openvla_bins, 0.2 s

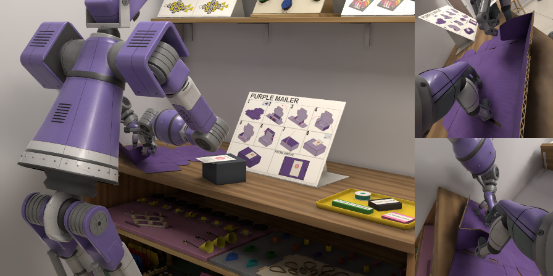R -242 41 2204, -7 82 57, -17 -57 80, 26, tips 16 18 107, 16 75 108, 7 44 74, -10 41 66. L -251 68 2353, 7 97 24, -90 -4 44, 25, tips 16 -19 106, 16 -75 107, 7 -43 74, -10 -41 66. Base. Camera 524, 0 -98 -19

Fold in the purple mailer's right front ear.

116 127 141 138 110 127 69 128 128 128 128 128 128 128 128 128 128 128 128 128 128 128 128 128 128 78 128 128 128 128 128 128 128 128 128 128 128 128 128 128 128
